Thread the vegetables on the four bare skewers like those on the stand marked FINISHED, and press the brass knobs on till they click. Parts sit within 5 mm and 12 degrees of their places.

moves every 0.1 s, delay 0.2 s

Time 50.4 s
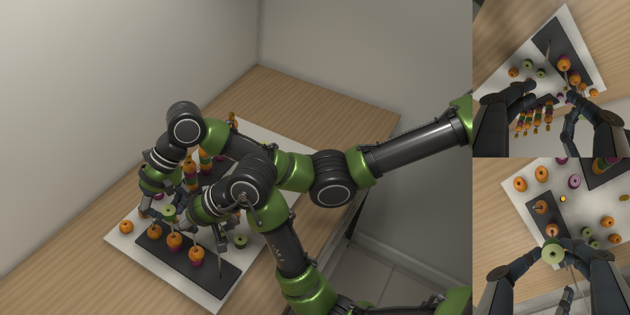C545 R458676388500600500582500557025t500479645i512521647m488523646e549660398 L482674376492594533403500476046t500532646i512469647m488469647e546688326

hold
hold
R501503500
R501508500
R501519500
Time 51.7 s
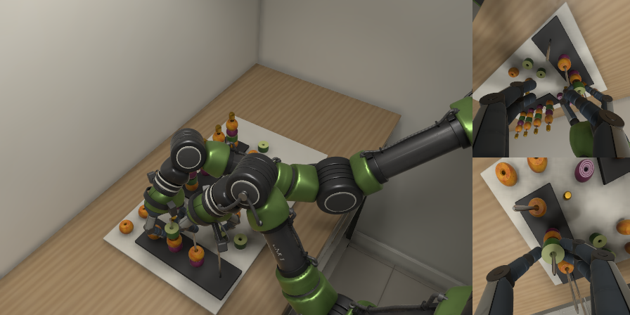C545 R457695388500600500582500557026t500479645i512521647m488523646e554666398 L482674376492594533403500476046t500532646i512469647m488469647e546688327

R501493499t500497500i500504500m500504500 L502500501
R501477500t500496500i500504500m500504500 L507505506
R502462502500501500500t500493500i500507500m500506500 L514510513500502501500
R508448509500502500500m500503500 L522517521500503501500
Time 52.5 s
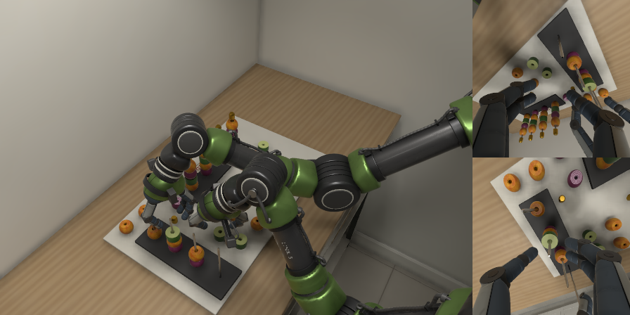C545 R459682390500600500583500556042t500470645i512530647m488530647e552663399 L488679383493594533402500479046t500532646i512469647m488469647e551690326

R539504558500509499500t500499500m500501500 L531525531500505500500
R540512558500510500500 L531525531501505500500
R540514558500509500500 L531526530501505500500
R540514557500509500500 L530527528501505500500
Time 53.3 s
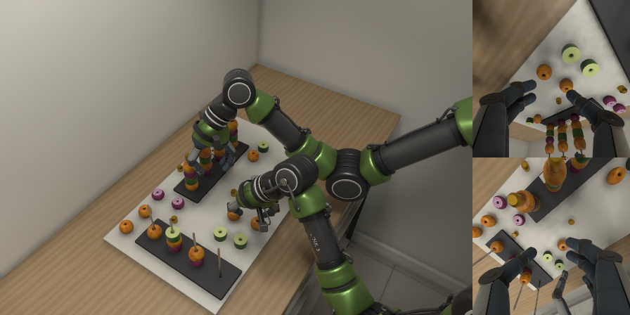C545 R483681428500600500593501538044t500469645i512530647m488530647e567676415 L508697404497594534400500490046t500532646i512469647m488469647e564693325

R539515557501509500500 L501508499
R539515557501509500500
R539515557500510499500
R539514557500510500500
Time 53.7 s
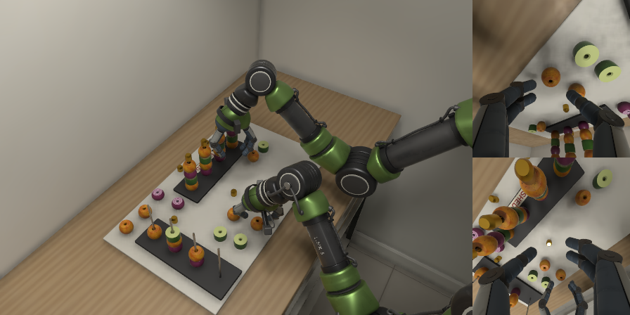C545 R496686448500600500596500527044t500469645i512530647m488530647e576681422 L510704406497594534400500492046t500532646i512469647m488469647e566694323

R539516556500509500500
R538520554501509500500
R535525549501508499500
R524530533
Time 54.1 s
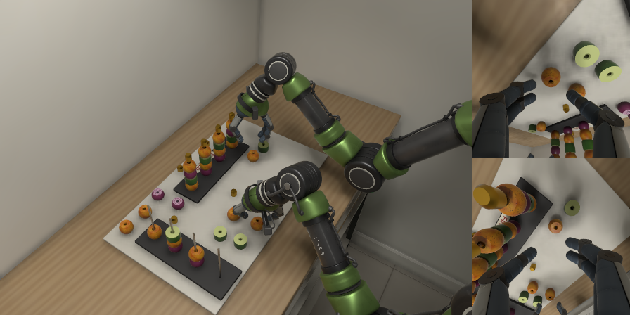C545 R507691466500600499599500517044t500469645i512530647m488530647e584683429 L510704407497594534400500492046t500532646i512469647m488469647e566694323

R512531516
R504522504501501500500
R501511499
hold
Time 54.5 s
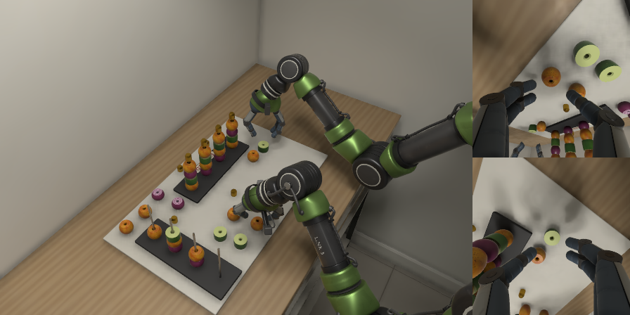C545 R518701483500600499600500509044t500469645i512530647m488530647e591685431 L511704407497594534400500492046t500532646i512469647m488469647e566694323

hold
hold
hold
hold
L500499498
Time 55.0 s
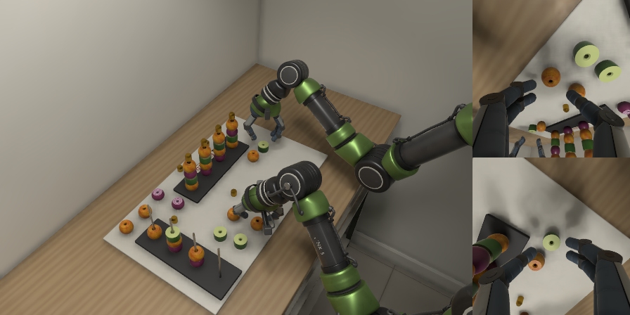C545 R518704483500600500600500508044t500469645i512530647m488530647e592686430 L511704407497594534400500492046t500532646i512469647m488469647e566694323

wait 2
L500507498
L500514498
L500523498
L500525499t500495500i500505500m500505500
L501522499i500506500m500506500
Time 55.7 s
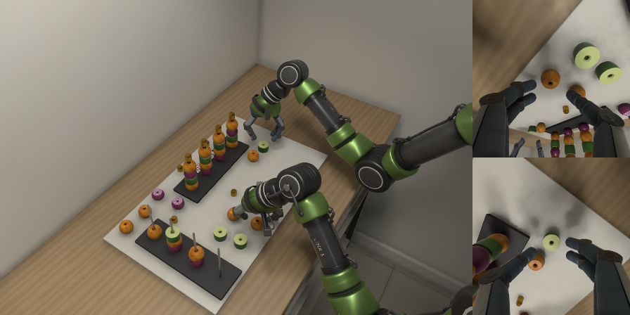C545 R518704483500600500600500508044t500469645i512530647m488530647e592686430 L510706406497594534400500492046t500532646i512469647m488469647e566695322

L500513499t500495500m500506500
L501506499t500495500i500506500m500506500
Lt500495500i500506500m500506500
Lt500495500i500506500m500506500
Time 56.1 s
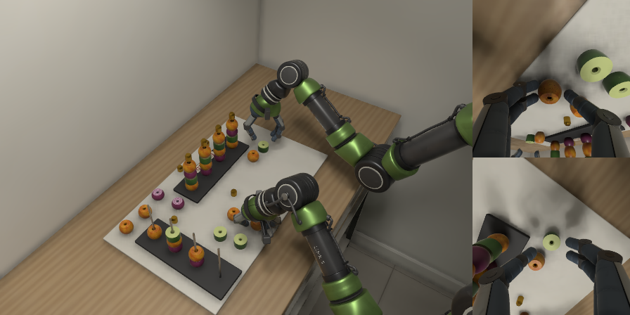C545 R518704483500600500600500508044t500469645i512530647m488530647e592686430 L510713406497594534400500492037t500528646i512474647m488474647e568695319

Lt500499500i500501500m500503500
Lt500496499i500503499m500503499
L500499499t500492498i500506498m500505498
L500494499t500490496i500508497m500507497
L498487498t500490497
L489477495500499500500t500490497i500508498m500508498
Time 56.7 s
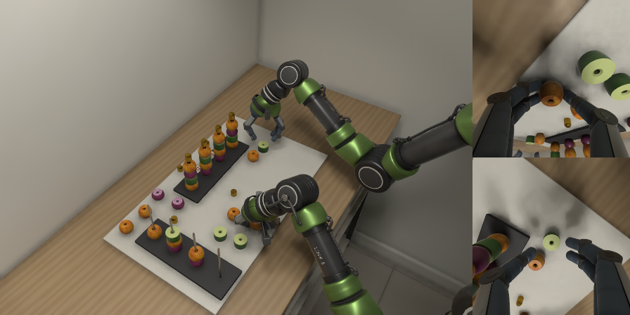C545 R518704483500600500600500508044t500469645i512530647m488530647e592686430 L510714406497594534400500492030t500525646i512477647m488478647e568696319

L478470491500498500500
L465465487500496500500
L456464484500496500500
L451463482500495500500
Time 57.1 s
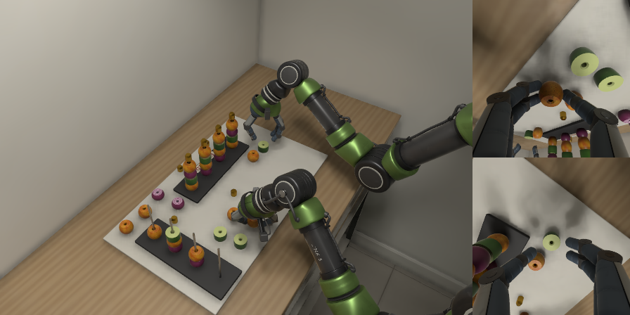C545 R518704483500600500600500508044t500469645i512530647m488530647e592686430 L507708405497594534400500491028t500524645i512477647m488479647e565695321

L449463482500495500500
L449463482500495500500
L449463482500495501500
L450463481500495501500
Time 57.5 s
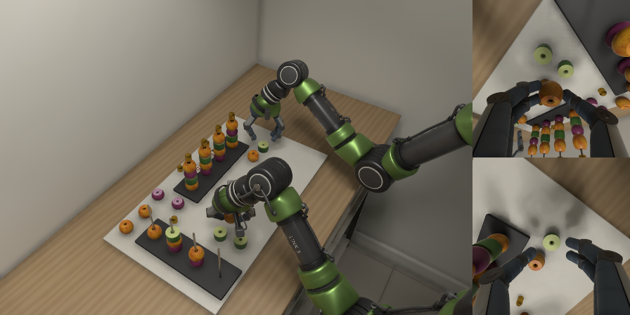C545 R518704483500600500600500508044t500469645i512530647m488530647e592686430 L491696400495594534401500485028t500524645i512478647m488479647e556691327

L450463481500495501500
L450463481500495500500
L451466482500495500500
L461479485
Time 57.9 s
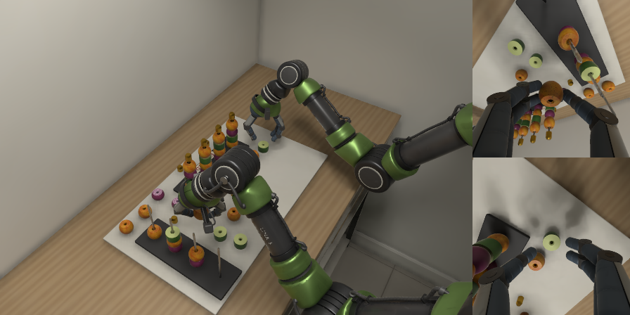C545 R518704483500600500600500508044t500469645i512530647m488530647e592686430 L474683393493594533402500479028t500524645i512478647m488479647e544685332

L474492490500497501500
L487500494
L495501497
hold
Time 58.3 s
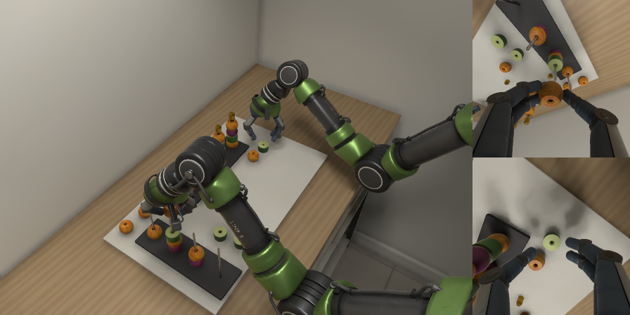C545 R518704483500600500600500508044t500469645i512530647m488530647e592686430 L460675388492594533403500475028t500524645i512478647m488479647e533678334

hold
hold
hold
R500506499 L502503499501500500500
R500514499t500504500i500495500m500496500 L503509499
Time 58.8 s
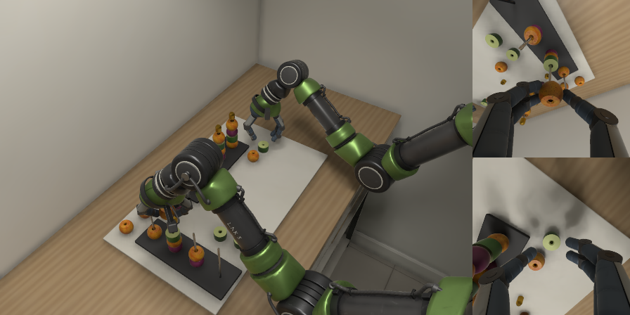C545 R518704483500600500600500508044t500469645i512530647m488530647e592686430 L458676388491594532403499474028t500524645i512478647m488479647e533678333

R501523499t500505500i500494500m500495500 L503523499
R501526499m500495500 L502534499
R501521499t500505500i500494500m500495500 L501538499
R500513499t500505500i500494500m500495500 L500534499t500493498i500507498m500506498
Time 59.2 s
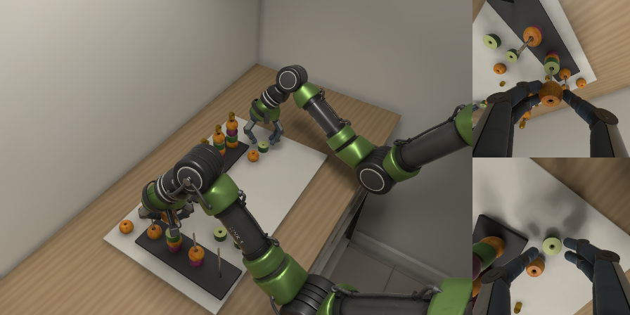C545 R518710483500600500600500508037t500472645i512526647m488527647e593687429 L458680388491594533403500474028t500524645i512478647m488479647e534680332

Rt500505500i500494500m500495500 L500523499t500498499i500502499m500502499
Rt500505500i500494500m500495500 L500512499t500501500i500499500m500499500
Rt500502499i500498499m500498499 L501502499t500502500i500498500m500498500
Rt500505498i500496498m500496498 L501493499t500503500i500497500m500497500
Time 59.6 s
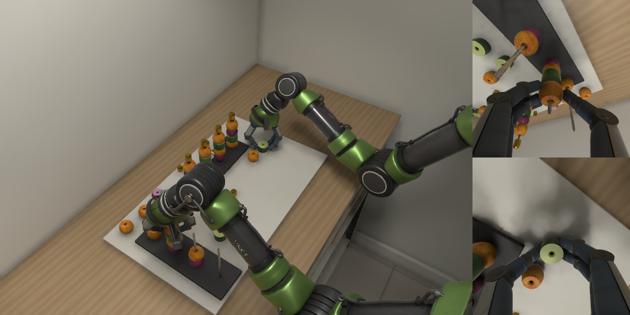C545 R518714483500600500600500508028t500476646i512521647m488523647e594688428 L458691388491594533403500474030t500525645i512477647m488478647e539684329

Rt500508497i500494497m500494498 L501479497499501500500t500504500i500496500m500496500
R501499499 L503466492498501499500t500506500i500493500m500492500
R501494499t500508498 L507462476494503499500
R500487497 L512465459490505498500t500495500i500506500m500505500
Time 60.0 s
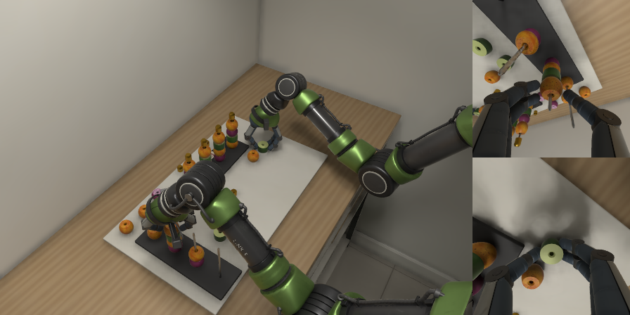C545 R518714483500600500600500508027t500477645i512520646m488522646e594688428 L458689388491594533403500474035t500528645i512474647m488476647e538683329

R496475489500498500500 L516473445486507498500t500495500i500506499m500506499
R490466477500497500500 L517480438484508497500
R483465461500494500500 L518486435483509497500t500496500i500504500m500504500
R478469449500493500500 L518491436483508497500i500502500m500502500
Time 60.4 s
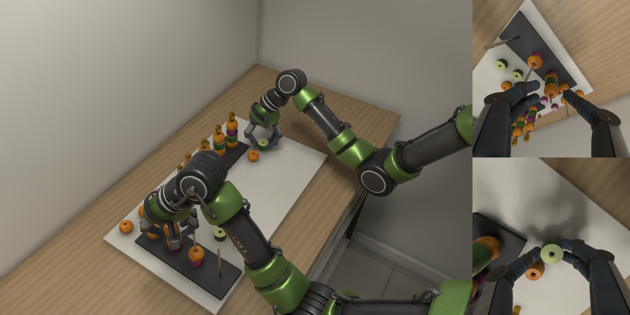C545 R517710481500600500600500509026t500478645i512520646m488522646e593688428 L462677374494597522402499480034t500527645i512475647m488476647e535681329

R474475441500491500500 L516494446486507497500i500502500
R473477439500491500500 L512497459489505498500t500498500i500502500m500502500
R473479438499491500500 L507499476t500495499i500505499m500505499
R472479438499491500500 L504500488t500498500i500501500m500501500
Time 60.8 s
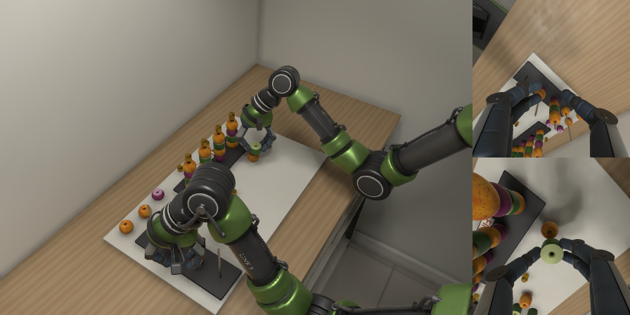C545 R510699464500600501598500518026t500478645i512520646m488522646e589687425 L468674353499600505401499490028t500523645i512478646m488478646e535683324

R473479438499491500500 Lt500501500m500499500
R472479438500491500500
R473479438500491501500
R473479438499491501500
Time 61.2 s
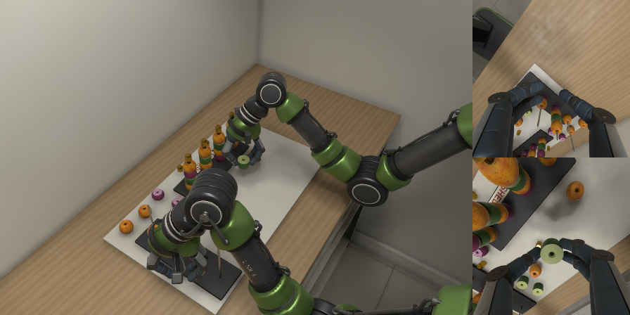C545 R500692442501600500596499528026t500478645i512520646m488522646e583686419 L470674349500600501400500491025t500522645i512480646m488480646e536684323

R473479438499491501500
R473480438499491500500 Li500499500
R473480438500491500500
R473479439500491500500
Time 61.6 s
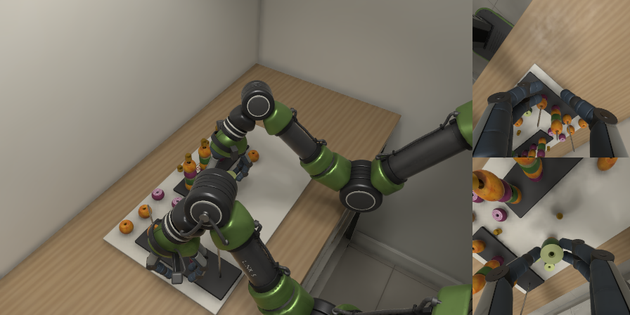C545 R491685421500600500592500539026t500478645i512520646m488522646e575683412 L470674349500600500400500491027t500523645i512479646m488479646e536684323

R473479439500491500500
R473479439499491500500
R473480438499492501500
R474482441500492501500
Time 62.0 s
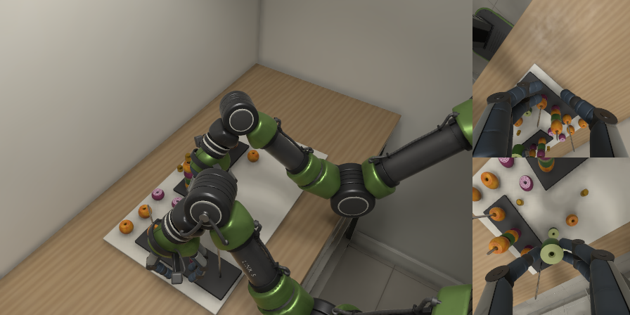C545 R481679400501600500588499548026t500478645i512520646m488522646e566677404 L470674349500600500400500491027t500523645i512478646m488479646e536684323

R480492453500493501500
R487503469
R495508486
R499505495
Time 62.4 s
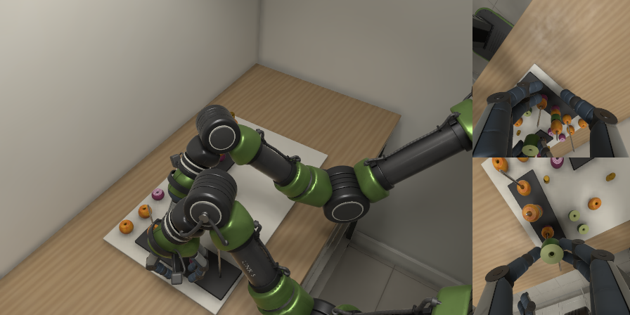C545 R473674380501600500583499556026t500478645i512520646m488522646e558669395 L470674349500600501400500491027t500523645i512478646m488479646e536684323

hold
hold
hold
hold
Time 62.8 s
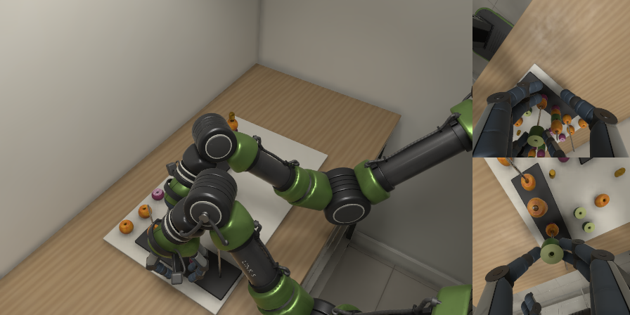C545 R472676378500600500582500557026t500478645i512520646m488522646e558669393 L470674349500600501400500491027t500523645i512478646m488479646e536684323

hold
R502499502 L501499501
R502500503 L502499502
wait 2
Ri500494499m500493498
hold
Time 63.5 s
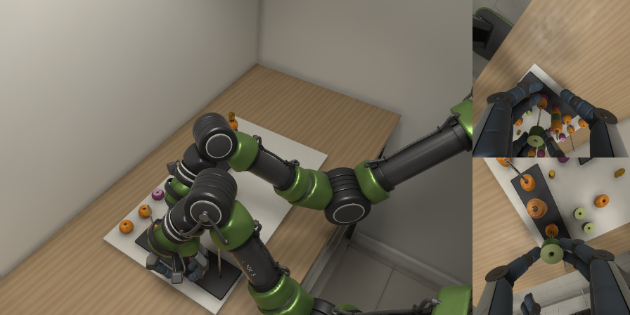C545 R472676379500600500582500557026t500478645i512520646m488522646e558670393 L470674349500600501400500491027t500523645i512478646m488479646e536684323

hold
R502503500
R502508500
R502518500
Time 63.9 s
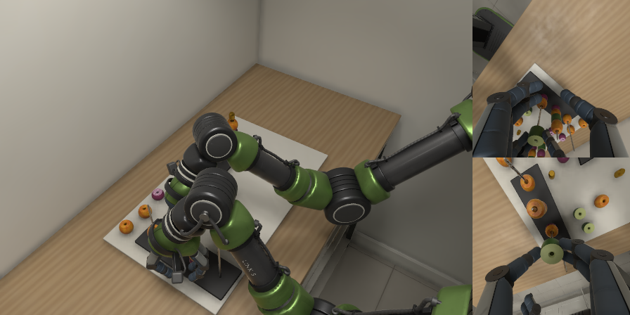C545 R472676379500600500582500557026t500478645i512520647m488522646e558670393 L470674349500600501400500491027t500523645i512478646m488479646e536684323

R502528501
R502538501
R502543501
R502540500
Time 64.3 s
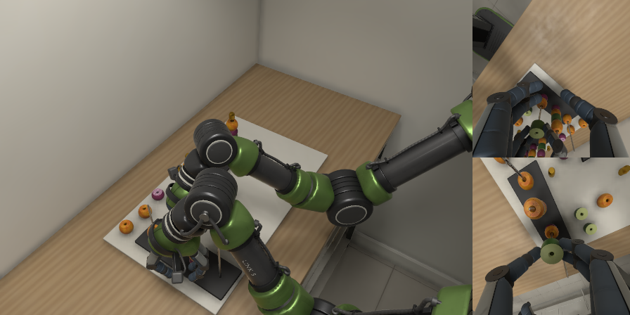C545 R472682379500600500582500557026t500478645i512520647m488522646e560672393 L470674349500600501400500491027t500523645i512478646m488479646e536684323

R501531500t500505499i500496499m500495499
R501519500t500502500i500499500m500498500
R501509500t500499500i500501500m500501500
R502501500t500498500i500502500m500502500
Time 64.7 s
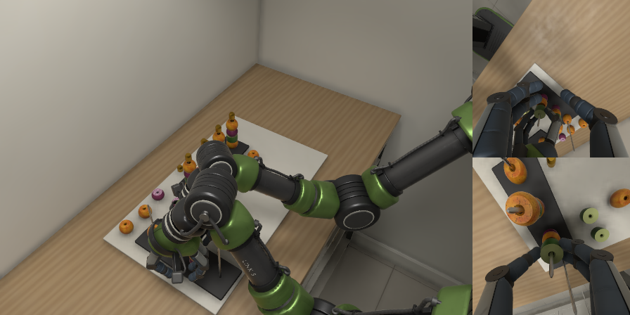C545 R472695379500600500582500557026t500478645i512520647m488522646e565676394 L470674349500600501400500491027t500523645i512478646m488479646e536684323

R501493500t500497500i500504500m500504500
R502480501t500496500i500505500m500504500
R502468505t500494500i500508500m500506500 L502499502
R508463520502499501500m500504500 L505500511
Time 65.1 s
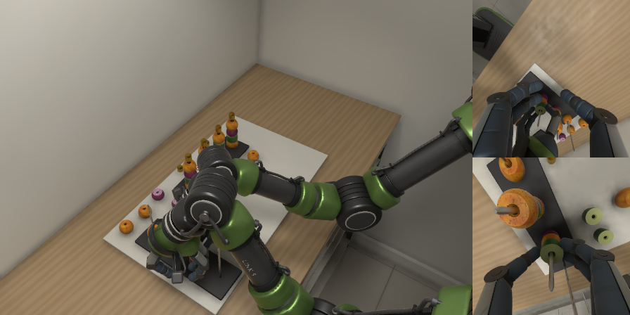C545 R472697379500600500582500557031t500475645i512522647m488524647e566677394 L470674349500600501400500491027t500523645i512478646m488479646e536684323

R513466537503499502500 L508501522
R518475552504500503500 L512503537
R521483559505500503500t500498500i500502500m500502500 L515503547
R522488561505500503500t500498500 L517504553
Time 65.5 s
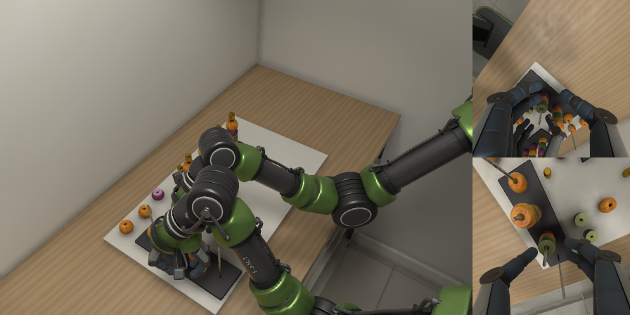C545 R474686384499600502582500557042t500470645i512529647m488529647e563675396 L471674352500600501400500491027t500523645i512478646m488479646e536684324

R522489561506500503500 L518505554
R521490561506500503500 L518507554
R521490561506500503500 L518509553500501500500
R521490561505500503500 L517512552
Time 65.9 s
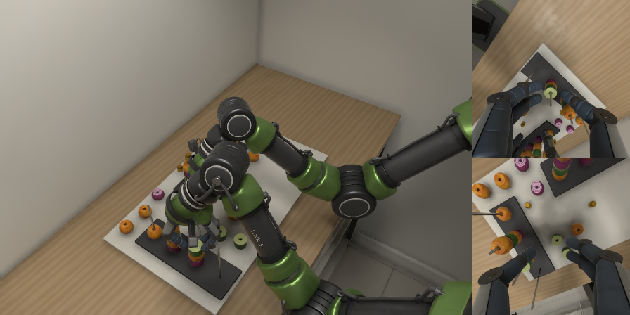C545 R480681405495600507582500557046t500468645i512531647m488531647e567678404 L475676369500600500400500491027t500523645i512478646m488479646e539682332

R521490560505500503500 L517514551
R521490560505500503500 L516516551
R521490560506500503500 L516518550
R521490560506500504500 L516519550
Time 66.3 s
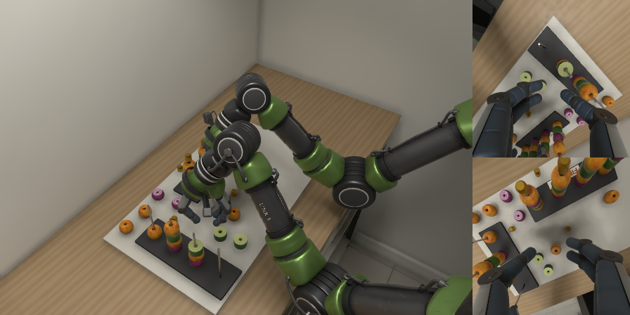C545 R487678426490599513582500557046t500468645i512531647m488531647e570679412 L480680388500600500400500492027t500523645i512478646m488479646e542680340

R521490560506500504500 L517520550
R521490560506500503500 L517519550
R521490560506500503500 L516519549
R520490560506500503500 L516519549
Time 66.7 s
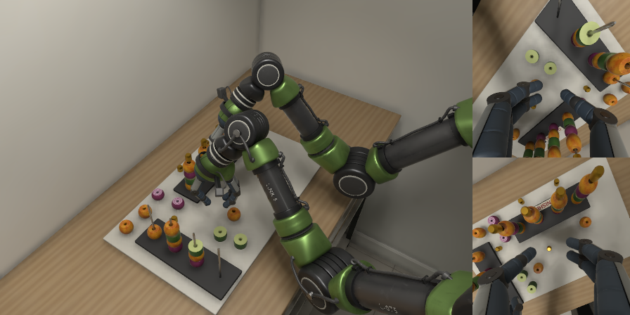C545 R493675448486597519582500557046t500468645i512531647m488531647e573679421 L485686405500600500400500492027t500523645i512478646m488479646e545677347

R520492558505501503500 L516520548
R516499545504501503500 L516522547
R511506530503500502500 L514525543
R506507514 L510527529
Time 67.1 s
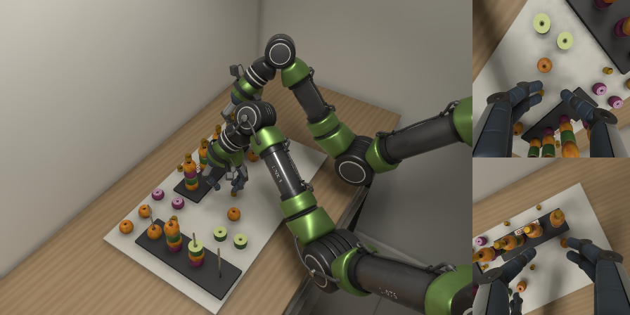C545 R499672469482595525582500557046t500468645i512531647m488531647e576678430 L490693423500600499400500492027t500523645i512478646m488479646e547672355

L505525514
L502517503
L501508499
hold
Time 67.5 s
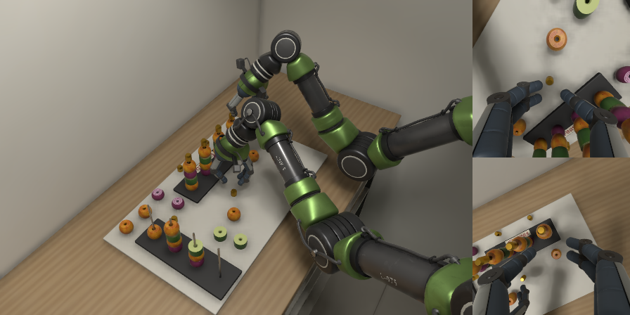C545 R502674478480594528582500558046t500468645i512531647m488531647e579678433 L494703435500600499400500492027t500523645i512478646m488479646e549667361

hold
hold
hold
R500499498 L500499498
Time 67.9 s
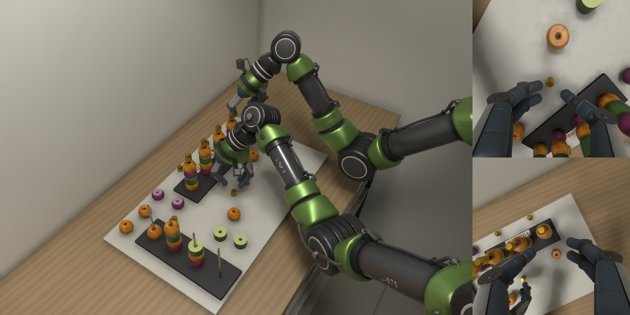C545 R502674478481594528582500557046t500468645i512531647m488531647e579678433 L494705435500600500400500492027t500523645i512478646m488479646e549668361

R499499496 L499499497
L499499497
R500499497
hold
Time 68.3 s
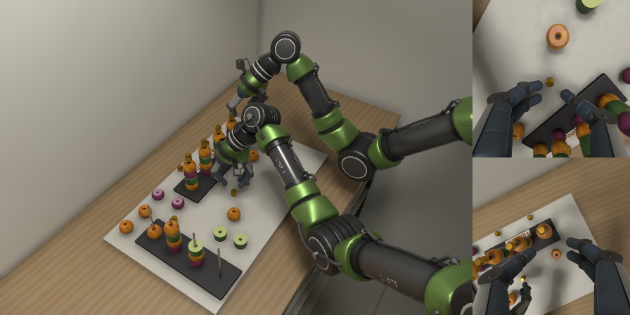C545 R502674478481594528582500557046t500468645i512531647m488531647e579678433 L494705435500600500400500492027t500523645i512478646m488479646e549668361

hold
L501506498
L501513498
L501522498
L500526498t500496500i500504500m500504500
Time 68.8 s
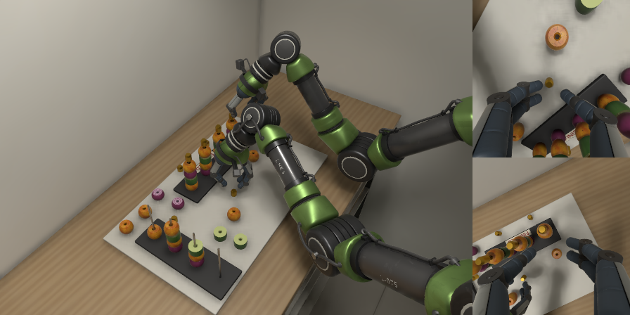C545 R502674477481594528582500557046t500468645i512531647m488531647e579678433 L494706435500600500400500492027t500523645i512478646m488479646e549668360

L500522498
L500513498t500496500i500504500m500504500
Lt500496500i500504500m500504500
L501501499t500496500i500504500m500504500
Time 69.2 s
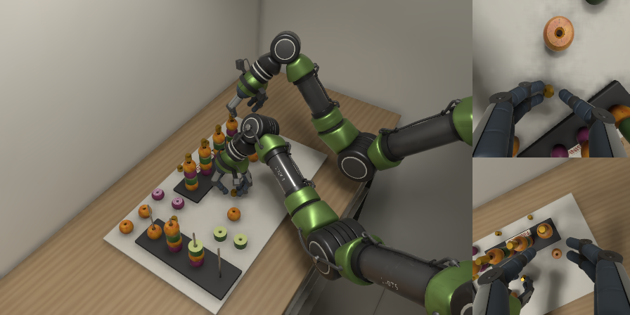C545 R502674477481594528582500557046t500468645i512531647m488531647e579678433 L494713435500600500400500492022t500520645i512481646m488481646e549669359

Lt500496500i500504500m500505500
Lt500496500i500504500m500505500
Lt500496500i500504500m500505500
R501501498 L500498499t500501500i500505500m500501500
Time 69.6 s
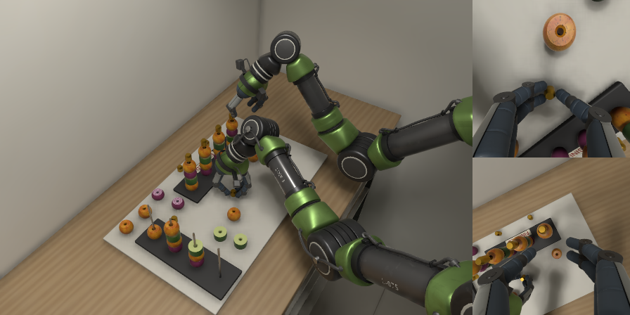C545 R502674477481594528582500557046t500468645i512531647m488531647e579678433 L494715435500600500400500492013t500515645i512486646m488486647e549670359

R504510495 L500493498t500501500i500502500
R508522492 L499487497500499500500t500496499m500503499
R512536487 L493477489500498500500t500491497i500502498m500505498
R515546485 L484469479500497500500t500492497
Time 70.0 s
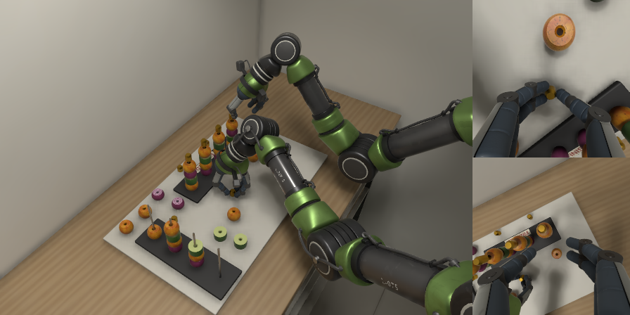C545 R502675477481594528582500557046t500468645i512531647m488531647e580679432 L494715435500600500400500492011t500516646i512488647m488487647e549670359

R516553483 L475464467500497500500i500504498m500506498
R515553484 L468463459500496500500i500505498
R511546488 L465464455500496500500
R507536493 L464464454500495500500
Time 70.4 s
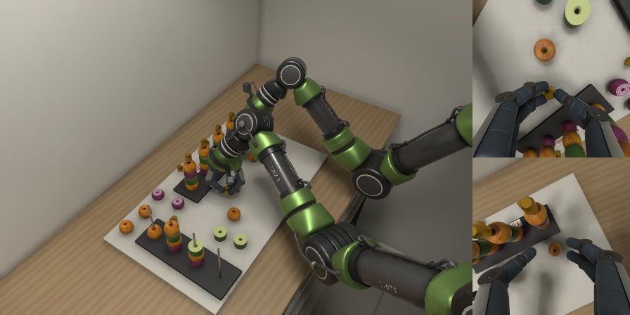C545 R507692472481594528582500557046t500468645i512531647m488531647e589687425 L488704428500600500401500489008t500513645i512487646m488487647e547670357

R503522497 L465464454499495500500t500494498m500507498
L465464454499495500500i500506498m500507497
R500502499 L465463455499495500500t500493497m500508497
L464463454500495500500t500492497
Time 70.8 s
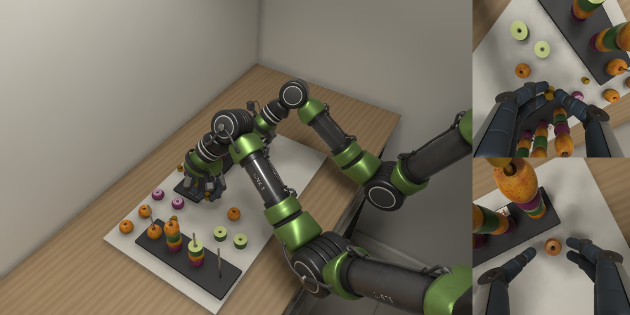C545 R509704470481594528582500557046t500468645i512531647m488531647e596691419 L476692412500600500401500483008t500513645i512488646m488488647e541672352

L464463454500495500500
L466467455500495500500
L473479464
L482492475500498500500
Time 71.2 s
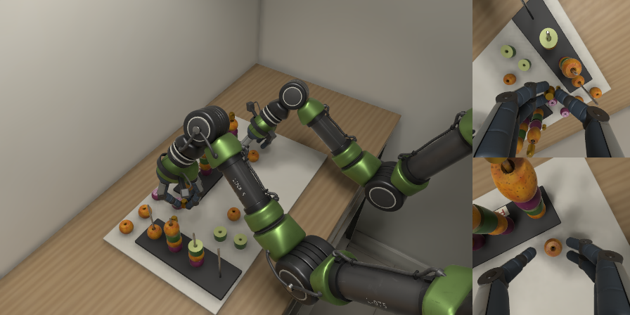C545 R509704470481594528582500557046t500468645i512531647m488531647e597691419 L464679396500600500403500477007t500513645i512488646m488488646e533670348

L491501487
hold
hold
hold
